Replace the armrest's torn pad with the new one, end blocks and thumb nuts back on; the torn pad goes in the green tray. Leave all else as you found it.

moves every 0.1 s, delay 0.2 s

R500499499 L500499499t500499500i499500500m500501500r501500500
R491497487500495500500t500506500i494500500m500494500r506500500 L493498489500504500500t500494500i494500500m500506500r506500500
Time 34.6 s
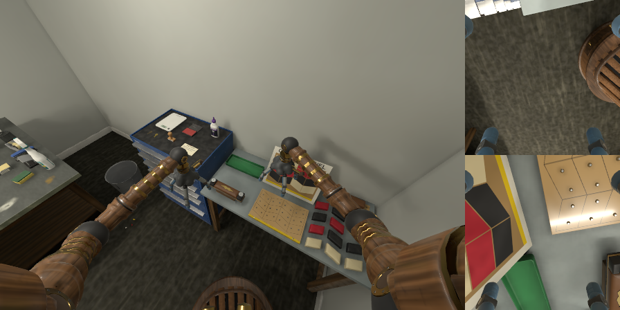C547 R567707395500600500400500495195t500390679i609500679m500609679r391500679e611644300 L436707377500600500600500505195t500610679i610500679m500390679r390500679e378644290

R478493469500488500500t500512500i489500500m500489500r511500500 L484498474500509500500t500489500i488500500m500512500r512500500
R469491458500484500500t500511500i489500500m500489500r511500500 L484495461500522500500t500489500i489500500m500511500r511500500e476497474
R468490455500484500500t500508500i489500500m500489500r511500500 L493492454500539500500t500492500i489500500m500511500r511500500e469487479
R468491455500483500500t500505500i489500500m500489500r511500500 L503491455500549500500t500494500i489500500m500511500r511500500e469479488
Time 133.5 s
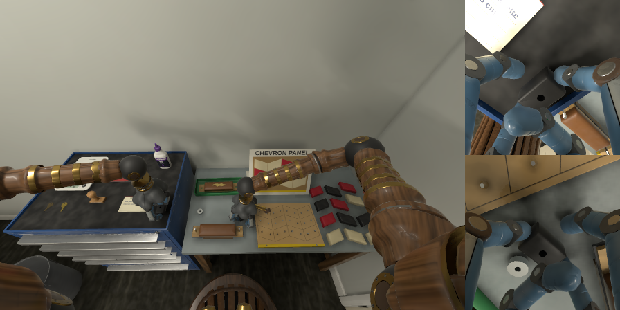C547 R512713340500600500409500458047t500468678i543500678m500534680r525500614e604595340 L417673332500600500495500600048t500532679i543500679m500464680r526500614e333568281

R501470499500486500500 L528478488500501500500
R500466498500480500500 L544485483
R499465494500473500500 L551492481e524509543
R498466490499468500500 L552499481500501500500e528512546
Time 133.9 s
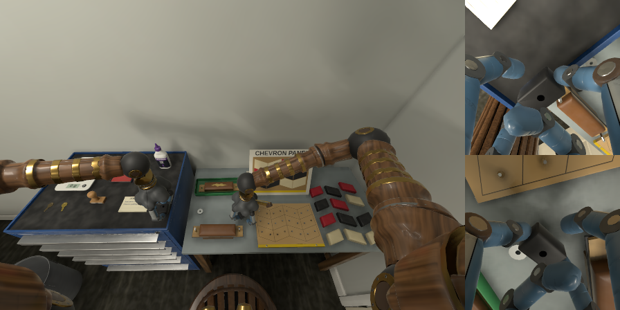C547 R512703340500600500417501444047t500468678i543500678m500535680r525500614e604587343 L426665329501600500495500600048t500532679i543500679m500464680r526500613e335566284

R496471483499465500500 L548511481
R494479476500464500500 L542523482499501500500
R492490470500466500500 L529537487
R491499467499469500500 L516546493500501499500
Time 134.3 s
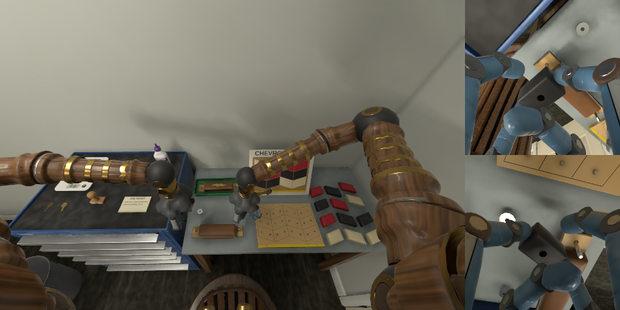C547 R510690334500600500454500411047t500468678i543500678m500535680r525500614e601571346 L447668321500600500496500600048t500532679i543500679m500464680r526500613e346572302

R491505470499475500500 L506545496
R493507475500482500500e479500507 L501537498
R497504485500491500500 L500521499
R500501495499497500500
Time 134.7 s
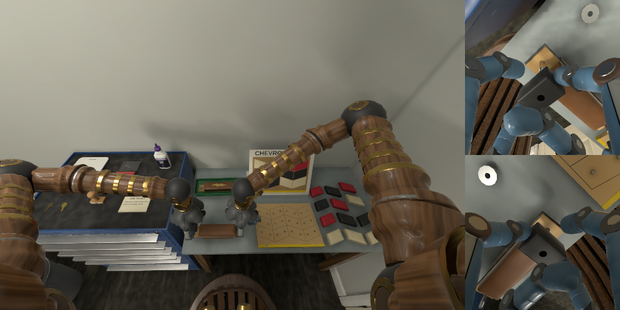C547 R506691320500600500499500400047t500468678i543500678m500535680r525500614e590568350 L454689318501600499497501600048t500532679i543500679m500464680r526500613e354589309

L501499499
hold
hold
R500501500 L500501500
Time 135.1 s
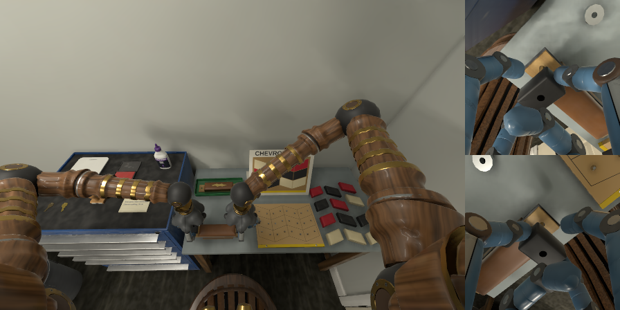C547 R506691319500600499502499400047t500468678i543500678m500535680r525500614e589568351 L454691318501600499497501600048t500532678i543500679m500464680r526500613e354591308

R500502500 L500503501
R501503500 L500503500
R501503500 L501503500500499500500
R501503499501500500500 L501503500
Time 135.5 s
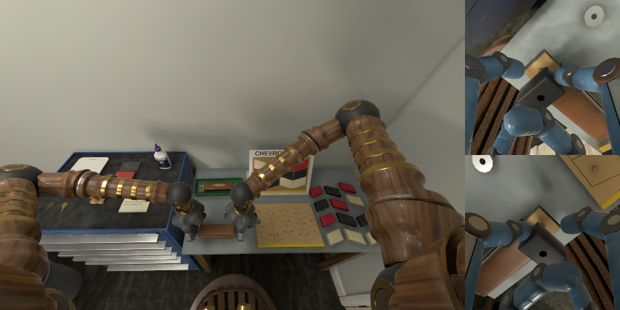C547 R506692319500600499502499400047t500468678i543500678m500535680r525500614e589569351 L454692319501600499497501600048t500532678i543500679m500464680r526500613e354591308

R501503499 L501503499
R501503499 L500503499
R501503499 L500503499
hold
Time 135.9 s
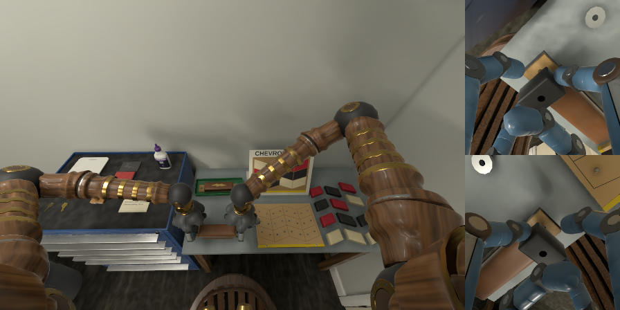C547 R506694319500600500502500400047t500468678i543500678m500535680r525500614e589570351 L453693319501600499497501600048t500532678i543500679m500464680r526500613e354592308

L501500499
hold
hold
R500505499 L501504499
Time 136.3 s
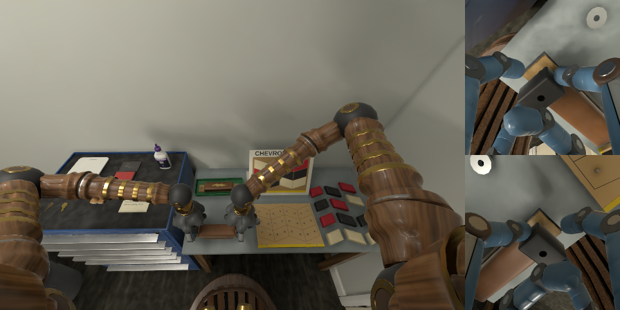C547 R506694319500600500502500400047t500468678i543500678m500535680r525500614e589571351 L453694319501600499497501600048t500532678i543500679m500464680r526500613e355593308

R500510499 L500509499
R501512499 L500511499501501501500
R501511499 L500511499
R501511498 L501511498
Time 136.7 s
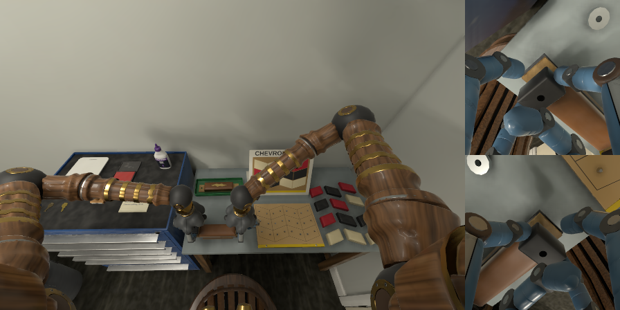C547 R506697319500600500502500400047t500468678i543500678m500535680r525500614e589573351 L453697319501600499497501600048t500532678i543500679m500464680r526500613e355594308

R500510498 L501510498
R500508499 L500508499
R500506499 L500505500
L501502499
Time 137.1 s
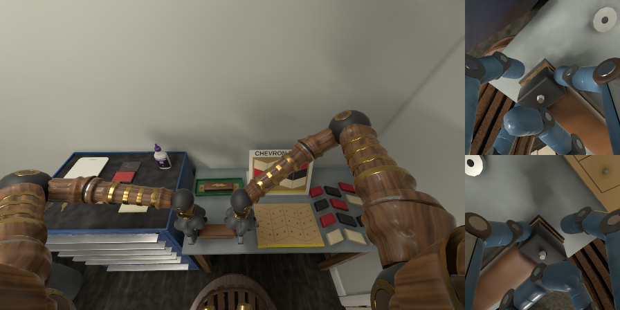C547 R506703319500600500502500400047t500468678i543500678m500535680r525500614e588577350 L453703319500600500497500600048t500532678i543500679m500464680r526500613e356597308

hold
L501500499
hold
Lt500503499m500498500
hold
Lt500503500m500498500
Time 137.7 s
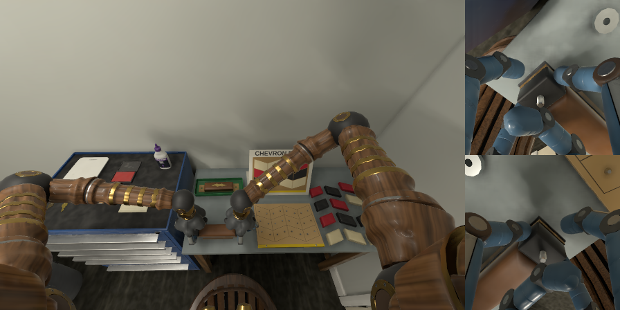C547 R505703319500600500502500400047t500468678i543500678m500534679r525500614e588578350 L453703319500600500497500600048t500533678i543500679m500465680r526500613e356597308

Lt500504500m500498500
Lt500505500m500498500
Lt500505501m500498500
Lt500506501m500498500
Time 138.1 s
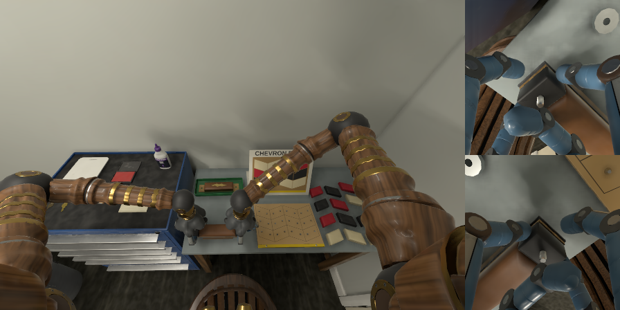C547 R505703319500600500502500400047t500468678i543500678m500534679r525500614e588578350 L453703319500600500497500600055t500536678i543500679m500462680r526500613e356597308

Lt500505501m500498500
Lm500498499
Lm500498499
Lm500498500
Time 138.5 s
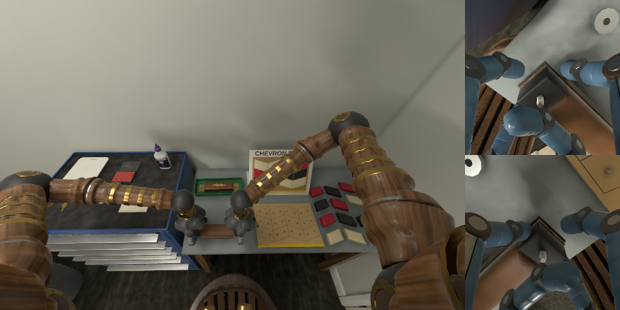C547 R505703319500600500502500400047t500468678i543500678m500534679r525500614e588578350 L453703319500600500497500600064t500544679i543500679m500460680r526500613e356598308

Lm500497500
Lm500497500
Rt500488500m500510500
Rt500485499m500508499
Rt500486498m500508498
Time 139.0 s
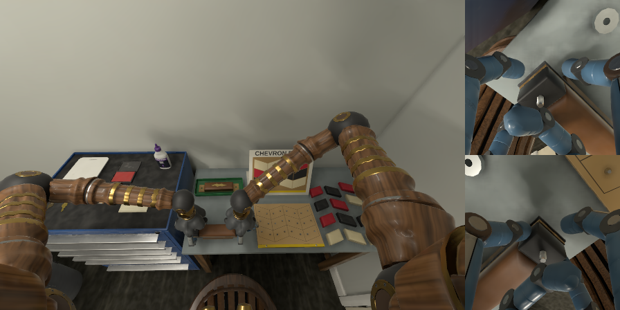C547 R505703319500600500502500400047t500468678i543500678m500534679r525500614e588578350 L453703319500600500497500600069t500545679i543500679m500456679r526500613e356598308

R501500499t500493501m500508500
Rt500500502m500504501
Rt500502502
Rt500503501
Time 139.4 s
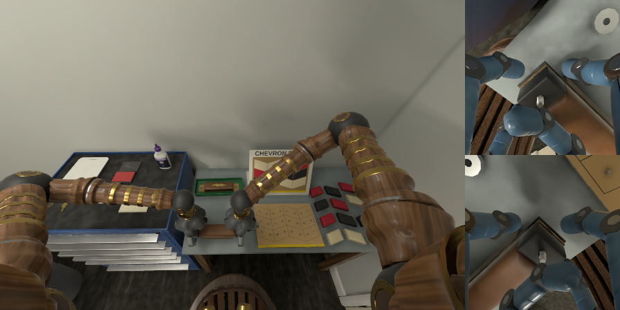C547 R506704319500600500502500400073t500452677i543500678m500544678r525500614e588578350 L453703319500600500497500600070t500545679i543500679m500456679r526500613e356597308

hold
R501499499500499500500
hold
hold
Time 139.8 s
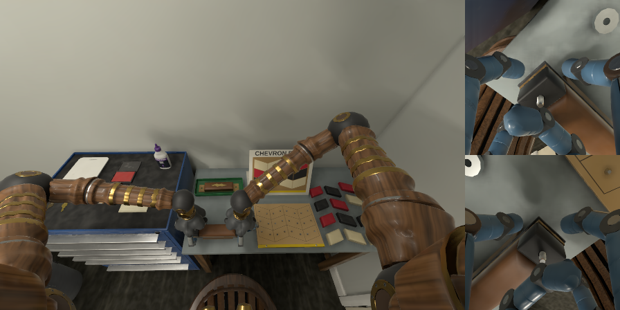C547 R506704319500600500502500400070t500455679i543500678m500545679r525500614e588578350 L453703319500600500497500600070t500545679i543500679m500456679r526500613e356597308

hold
R500490499 L501489499
R500479499 L501478499
R501471499 L500472499
R501471499 L500472499
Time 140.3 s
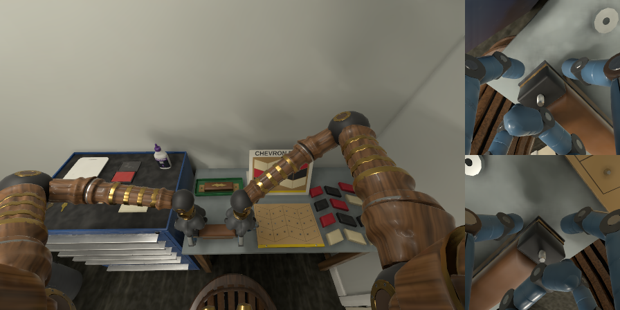C547 R506702319500600500503500400070t500455679i543500678m500545679r525500614e588577350 L453702319500600500497500600070t500545679i543500679m500456679r526500613e356596308

R501482499 L501481499
R501494499
L500500499499500500500
hold
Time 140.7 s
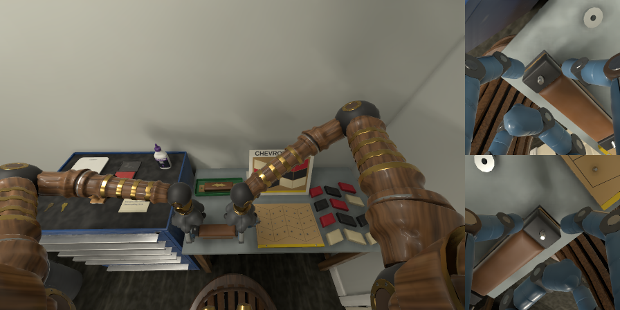C547 R506691319500600500503500400070t500455679i543500678m500545679r525500614e590569351 L453691319500600500497500600070t500545679i543500679m500456679r526500613e354590309

hold
R500495507500497500500t500504500i498500500m500497500r486500531 L501491511500484500500t500496500i498500500m500503500r486500531
R500491516500494500500t500509500i493500500m500492500r443500565e501482501 L501483524500468500500t500491500i492500501m500509500r443500566
R501492522500493500500t500512500i490500501m500488500e501480500 L501480530500460500500t500493500i496500501m500506500r445500558e498506497
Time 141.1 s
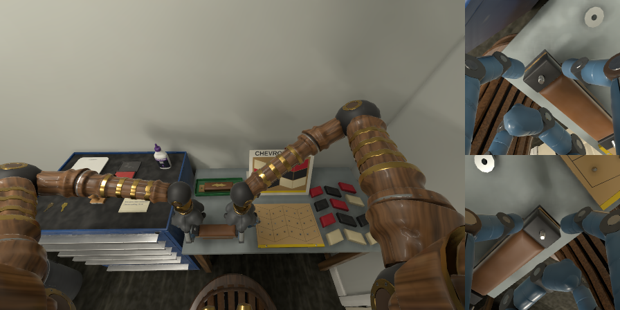C547 R506691319500600500503500400070t500455679i543500678m500545679r525500614e590569350 L453691319500600499497501600070t500545679i543500679m500456679r526500613e354590309

R501495525500492500500t500506500i496500500m500490500e502484499 L500479532500455501500t500491497i488500496m500513496r466500528e501516496
R501498529500491500500t500504500i495500500m500495500e502488499 L500481532500454501500t500497500i497500500m500503500r483500507e504521496
R501501532500491501500t500502499i497500499m500498499r498500501e500491499 L501486529500454501500t500496500i496500500m500504500r493500502e506519499
R501506532500491500500t500506498i491500497m500494497r507500498 L501494524501454500500t500495498i493500497m500507497r505500497e509521499
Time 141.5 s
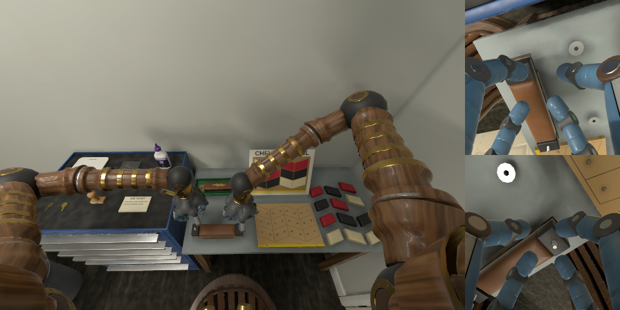C547 R506688330500600500515500401048t500467679i535500679m500534679r471500678e590559350 L453681333501600499435501576048t500534678i533500677m500467677r475500677e354596306

R501510530500491500500t500501499i499500499m500498499r500499500 L501502520501454500500t500483492i475500487m500525487r524500487e508525496
R501514526501491500500t500499501i501500501m500500501r496500501 L501512515500453501500t500499500i498500500m500502500r502500500e510530494
R501516521501492501500 L501520511500453501500t500495498i492500497m500507497r506500497e511534491
R500519515501492501500r497500501 L501528506501454501500t500509505i514500507m500487507r483500507
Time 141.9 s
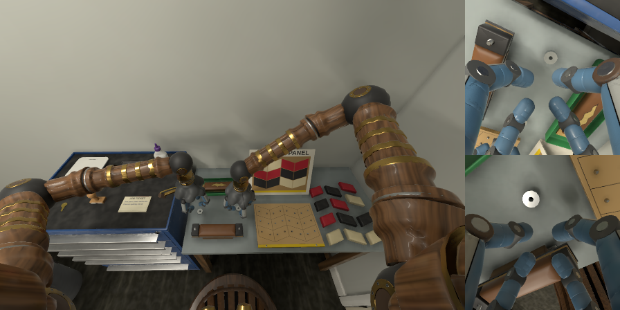C547 R506690343500600499527499404040t500471678i529500677m500530677r473500677e589558350 L453679343501600499403501524030t500526675i523500674m500476674r480500674e356604304

R500519510501493500500 L501533502501455501500r487500505
R501512504 L501534499501459500500
R501503500500499500500 L500530498501466500500
L501517498501480500500
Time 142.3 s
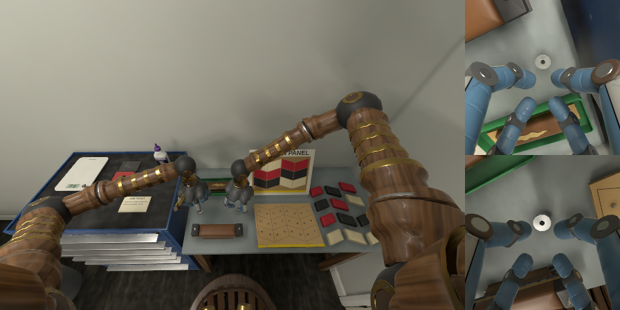C547 R505699350500600500539500408044t500468679i532500679m500532679r468500679e587563351 L453691346500600499411500454038t500530678i528500677m500472677r473500677e361620298

hold
hold
hold
R501513500 L501512499
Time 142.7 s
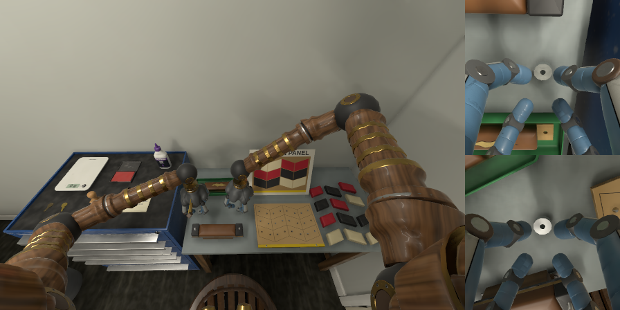C547 R506700351500600500540499408044t500468679i532500679m500532679r468500679e587564351 L453700346501600500431500427043t500532679i532500678m500469678r468500679e364630292

R501525499 L500525499e504505499
R501529499e502532498 L500529499
R500526499e507537495 L500526500500500500500
R501519499 L501519499
